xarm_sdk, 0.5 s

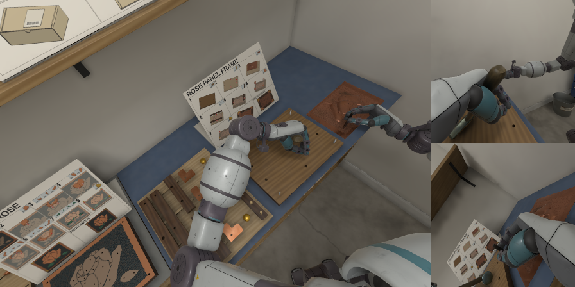R 585 -202 883, 26 97 0, 96 -26 -4, 4, tips 22 46 153, 30 70 155, 6 70 155. L 492 59 924, -39 -40 -83, -30 91 -29, 0, tips 20 -54 150, 35 -58 153, 6 -60 153. Base. Camera 186 352 1607, 54 1 -84, -24 -96 -16
right.set_servo_cartesian([585.0, -202.0, 883.0, -92.9, -87.8, -12.2])
right.set_gripper_position(28)
right.move_thumb(21.8, 45.9, 153.2)
right.move_index(30.1, 70.1, 154.8)
right.move_middle(5.7, 70.3, 154.7)
left.set_servo_cartesian([491.6, 59.3, 923.5, -160.6, -28.1, -171.4])
left.set_gripper_position(0)
left.move_thumb(20.4, -54.0, 149.8)
left.move_index(35.3, -58.3, 152.9)
left.move_middle(5.6, -60.1, 153.3)
base.move(0.0, 0.0, 0.0)

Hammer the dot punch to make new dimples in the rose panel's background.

right.set_servo_cartesian([584.8, -202.0, 883.2, -93.0, -87.8, -12.1])
right.set_gripper_position(0)
right.move_thumb(21.0, 60.8, 148.3)
right.move_index(29.3, 60.7, 152.0)
right.move_middle(6.1, 63.5, 151.7)
left.set_servo_cartesian([474.8, 75.4, 896.9, -166.2, -15.7, -183.4])
left.move_thumb(19.6, -50.2, 150.4)
left.move_index(32.2, -62.8, 154.4)
left.move_middle(5.1, -63.0, 154.0)
